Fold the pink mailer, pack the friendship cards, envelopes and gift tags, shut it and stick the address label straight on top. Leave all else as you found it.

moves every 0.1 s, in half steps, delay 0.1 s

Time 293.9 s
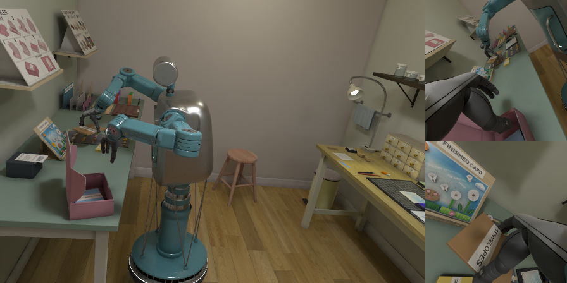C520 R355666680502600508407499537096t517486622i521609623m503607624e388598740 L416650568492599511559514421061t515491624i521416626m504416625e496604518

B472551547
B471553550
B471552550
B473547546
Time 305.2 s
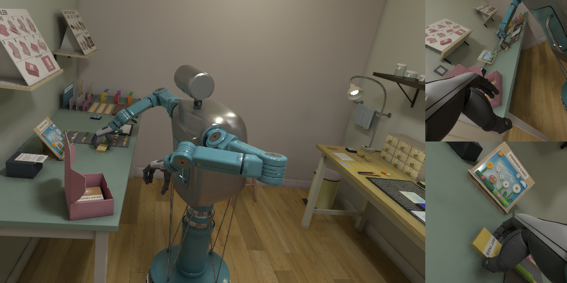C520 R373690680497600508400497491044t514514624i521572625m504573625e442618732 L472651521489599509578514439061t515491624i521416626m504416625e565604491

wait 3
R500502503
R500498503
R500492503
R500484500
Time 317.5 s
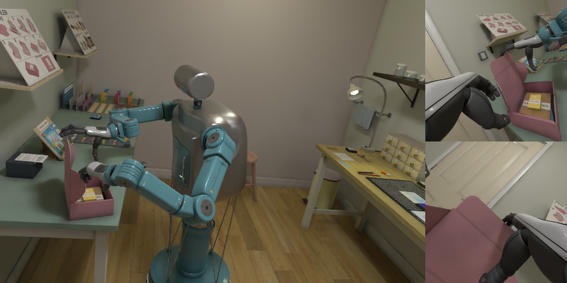C520 R390638546443576470433435464096t516464606i521630607m504630608e405630636 L424645500475585547590538478046t515484624i521423625m504423625e513652492

R532520518489500519500e501516507
R532522518493500513500
R531524516495500509500
R531528516i500497502
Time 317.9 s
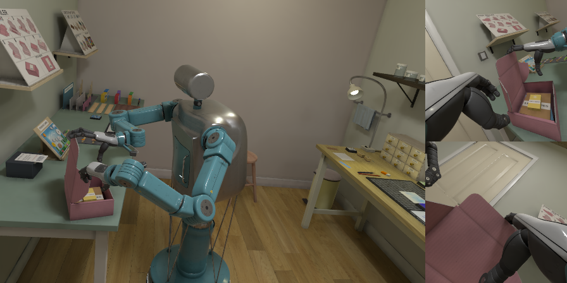C520 R396642549434566465442425469096t516464606i521632605m504630608e406634638 L424645500475585547590538478046t515484624i521423625m504423625e513652492

R527536514502500499500i499496504
R522544511507500492500i499494505
R519552511510500484500i499491508
R518558513514500479500i500486511m500497503e506518501
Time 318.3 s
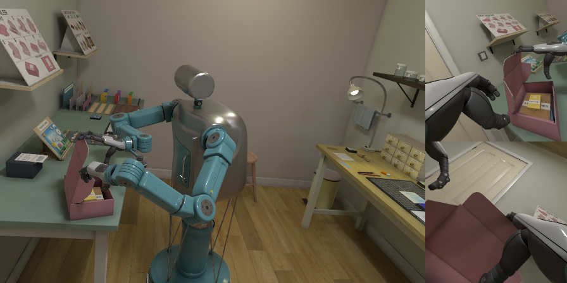C520 R402646552432564463443423471096t516464606i521639599m504633606e407638638 L424645500475585547590538478046t515484624i521423625m504423625e513652492

R517558512519502472500i500483514m500495504
R517542512521502468500i500484512m499494504
R520530512521500465500i500488508
R516518510521500468500m499496503
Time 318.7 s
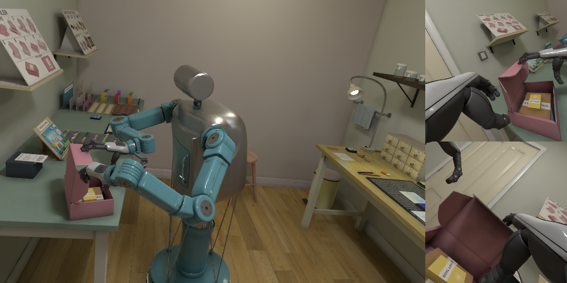C520 R408655555443576469433435465096t516464606i521629608m504631608e408641637 L424645500475585547590538479046t515484624i521423625m504423625e513652492

R505478503514500476500i500493504
R495436497509500485500i500496502m500497502e493460485
R480412491507500487500i500498500m500499500e489444483
R465412492509500485500i500500499m500502498e488442489
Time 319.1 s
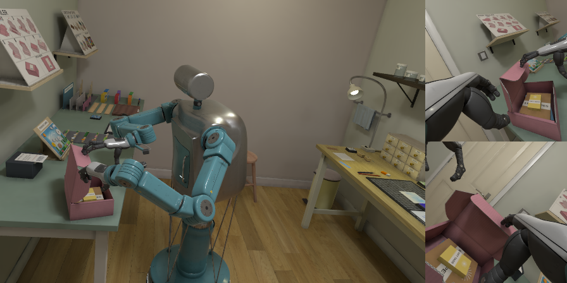C520 R410651556456587476424450459096t516464606i521623612m504628610e408639636 L424645500475585547590538478046t515484624i521423625m504423625e513652492

R458432521509500485500i500503498e475436523
R457454555509500485500i500507496e463432560
R461472580508500484500e465456581
R464484590508500484500i500504497m500501500e473470591
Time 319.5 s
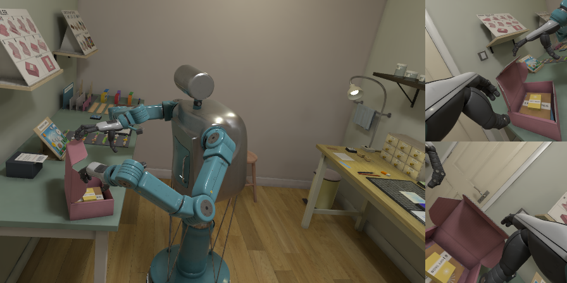C520 R402637561465592482419461456096t516464606i521625610m504630608e403625640 L424645500475585547590538479046t515484624i521423625m504423625e513652492

R464488590507500487500e477458603
R468488585507500487500e485454599
R480492555e495474561 L500500500
hold
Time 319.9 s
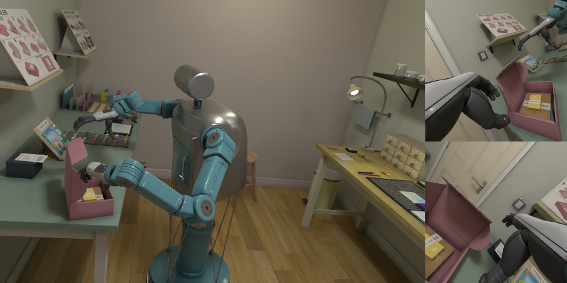C520 R396634580475596486415472455096t516464606i521629607m504631608e399617661 L424645500475585547590538479046t515484624i521423625m504422625e513652492

hold
hold
hold
Re503524488
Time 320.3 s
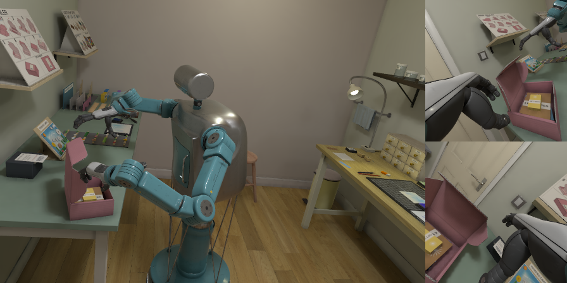C520 R395633582477596487415473454096t516464606i521629607m504631608e398616664 L424645500475585547590538479046t515484624i521423625m504423625e513652492

Re505550478
Re508562471
Re511560468
Re515558468
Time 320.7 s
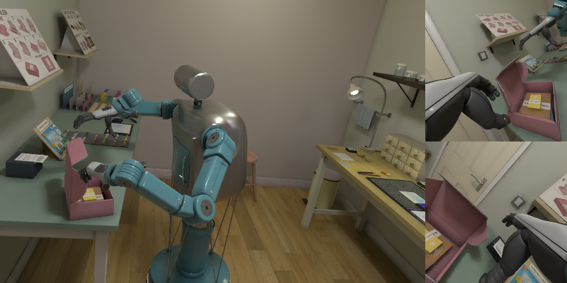C520 R395633582477596487415473454096t516464606i521629607m504631608e399625660 L424645500475585547590538478046t515484624i521423625m504423625e513652492

Re513540477
hold
hold
hold
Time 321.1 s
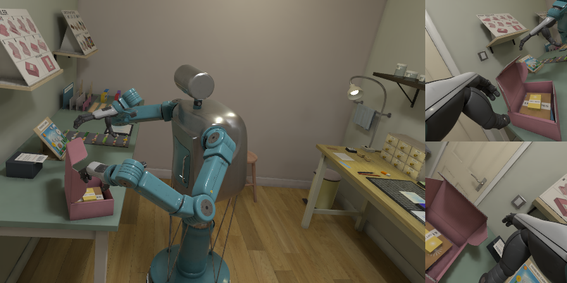C520 R395633582477596487415473454096t516464606i521629607m504631608e401633656 L424645500475585547590538478046t515484624i521423625m504423625e513652492

hold
R485508497495486497500t500505505i500495505m500494505e498504530 L490500500
R468514492489472493500t500511509i500490509m500489509e499514557 L480500498
R460518491488466492500t500512509i500489509m500487510 L474500500498502501500
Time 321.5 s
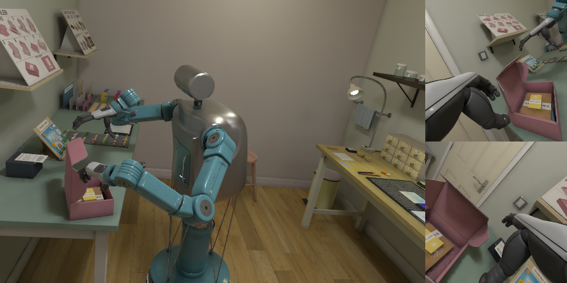C520 R393634581479596484418473450096t515466609i521627609m504628611e401633658 L423645500475585547590538479046t515484624i521423625m504423625e512652492

R461516490487466493500t500510507i500487509m500487509 L476500499
R463516489487466493500t500506504i500487508m500487508 L478500497500502503500
R461516490487466493500t500504502i500488507m500487506 L476500499
R460516491485466494500t500503502i500489506m500488504 L476500499498502501500
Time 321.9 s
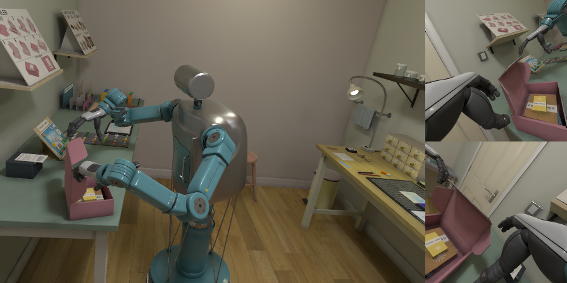C520 R385638579490595471431472433096t516478618i521611621m504611623e402638669 L418645500475585547589539477046t515484624i521423625m504422625e507651493

R461516490484466492500t500505503i500489504m500488502 L476500499498502501500
R460516488485468491500t500507504i500490502m500489500 L478500497
R460516488487468493500t500508504i500490501m500488500 L478500497500502503500
R460518488485466494500t500510504i500489500m500488500 L476500499
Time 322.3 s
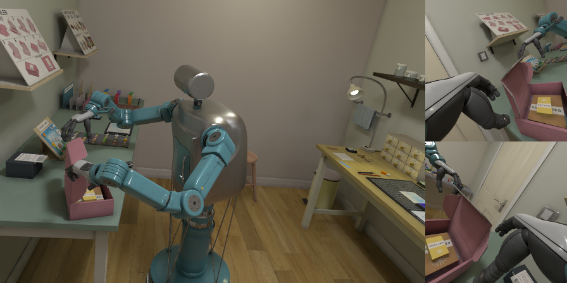C520 R377641576504592461448468421096t515484621i521597626m504596625e404642674 L413645499475585547589540476046t515484624i521423625m504423625e502650493

R460518488485466494500t500512502i500490499m500488500 L476500499
R460516486487466493500t500511501i500490499m500488500 L476500502498500501500
R469514481488468494500t500510500i500489500m500495500 L475500504498502501500
R488510472490476497500t500511500i500494500m500495500 L475500517497504502500
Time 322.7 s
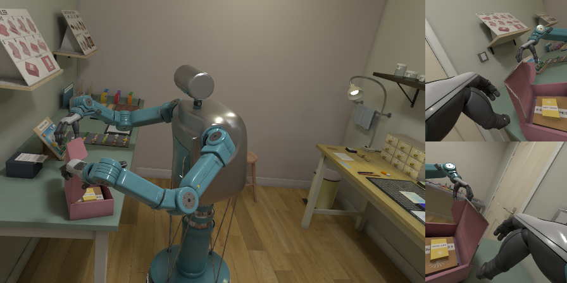C520 R369644573519587454466462414070t516498624i521584625m504581625e404644670 L407645500474585546588541475046t515484624i521423625m504422625e498648495

R507506464494486502500t500512500i500495500m500497500 L477498532498504504500
R518502462498492504500t500512500i500497500 L477500539498504504500
R521500465500494503500t500501500i500499500m500499500 L480500536500504503500
R514500476t500503500i500495500m500497500 L487500526
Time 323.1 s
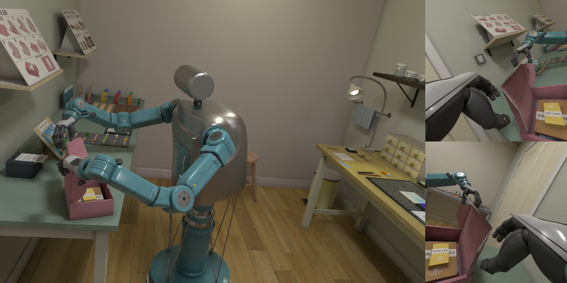C520 R371645566523585453476458412051t515511625i521578625m504578625e404644662 L402645506474585546586542471046t515484624i521423625m504422625e494648497

Ri500499500m500499500
Rt500505500
Rt500501500
Rt500508499i500496499m500498499
Rt500503500i500501500m500501500
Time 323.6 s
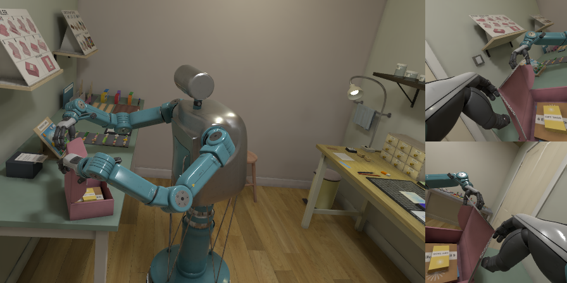C520 R372645564523585453477458412048t516514625i521576625m504576625e404643660 L401645508474585546586543471046t515484624i521423625m504423625e492649498

R503500500500508497500 L501502502502494496500
R507502499504520489500 L502502506505482491500
R510504497508528484500 L503504510509472485500
R513506497509530483500e499498521 L504504512510468484500
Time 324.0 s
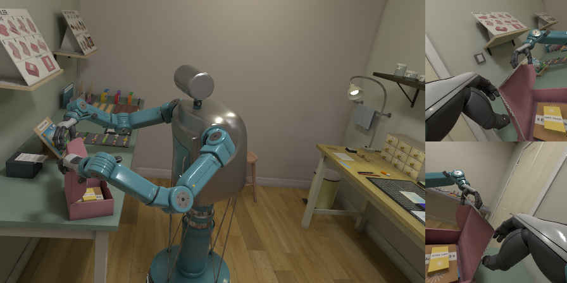C520 R372645564523585453470460414045t515517624i521577625m504577625e404644661 L402645509474585546588540477046t515484624i521423625m504423625e494650498

R513506497508530484500 L504506512510470484500
R515504493509528485500 L502504516509472485500
R523504487506524488500 L500504526506476488500
R529504479504516492500t501500500 L497504535505484493500
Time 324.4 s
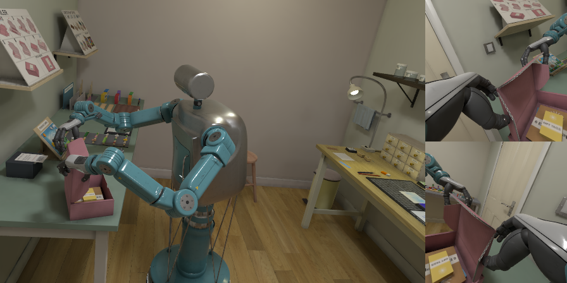C520 R375646563523585453447470420046t515517625i521577625m504577625e404644664 L402646512473585546595530499046t515484624i521423625m504423625e498652497

R536510484500508500500 L506510539501494502500
R537516498495498509500 L519516533495502509500
R538522513490492516500 L531522526492508516500t502499500
R537528517485490517500t502500500 L533528522495510522500
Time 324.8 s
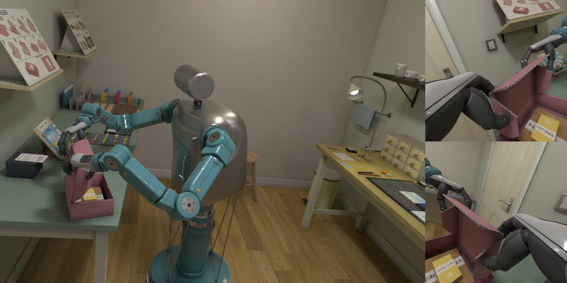C520 R382648561520585451442470424046t514516624i521577625m504577625e406647665 L404648519470585544595530505046t514484624i521423625m504423625e501656498

R534532517481490515500 L532532521497510525500
R532534515477488513500t503500500 L532532518500512526500t502499500
R529536518477488513500 L530536515500512526500
R527538517478490515500 L527538512499510524500t502500500
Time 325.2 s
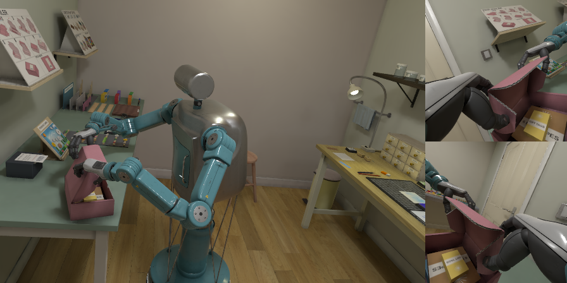C520 R389654564514580442453454425046t515517624i521577625m504577625e411655674 L411654523460580545589546497045t515483624i521423625m504423625e513664500

R522538518483492514500 L526538507496508521500
R513536520488494514500t502499500 L524536501494506518500
R505528516493496511500i500499500 L516528498494504512500
R503514508497498505500 L507514499
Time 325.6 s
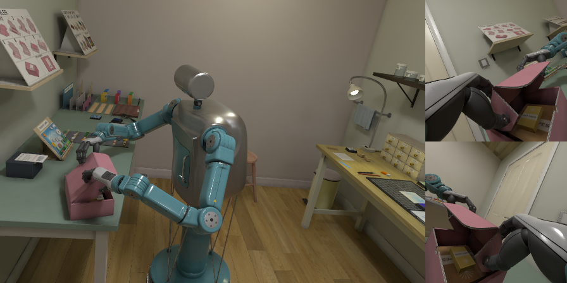C520 R393661567510574433463440429046t515517624i521578625m504577625e417661683 L416661524450573546580560491045t515483624i521423625m504422625e523670505

Ri500498500 L502504499
R500502500t501500500 L500502500500500500500t501500501
hold
Ri500498500
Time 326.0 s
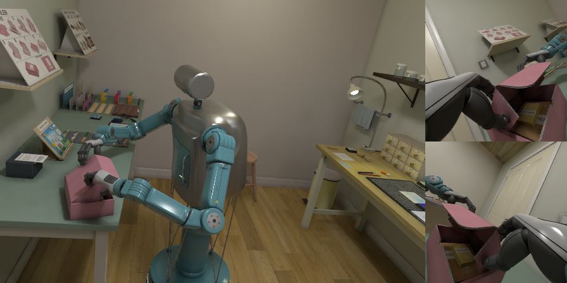C520 R394663568508573432465438429047t516516624i521578625m504577625e418661685 L417663524449573545578562489046t516483624i521423625m504423625e525671506

hold
R498492504504502499500i500498500
R494468515516508498500
R497446518527514496500i500498500 Lt500501499
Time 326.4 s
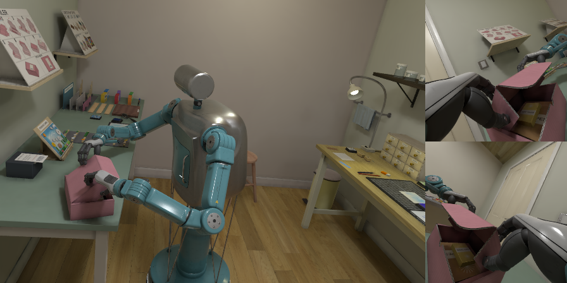C520 R394662569508574433465439429047t515516624i521578626m504577625e418661685 L417663524449573546578562489045t516483625i521423625m504423625e525671506

R505436506532518495500t500501500i501500500
R517434492532520495500t499501500i500501500
R525434483532520495500
R531440475532518495500t499500500 L500500500
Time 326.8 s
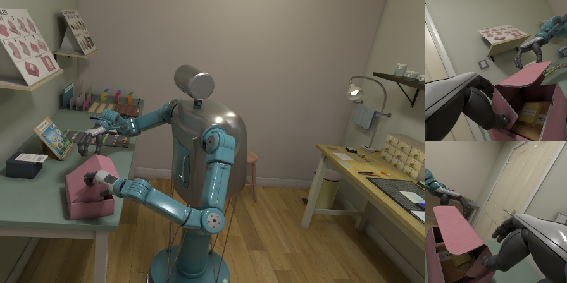C520 R395651571505586449454457423046t516516624i522576626m504577625e411654678 L417663524449573545578562490046t515484624i521422625m504423625e525671506

R535456464532518495500
R538476452532518495500
R541494436532518495500 Lt500500501i500502500
R545508428532516495500e505442384
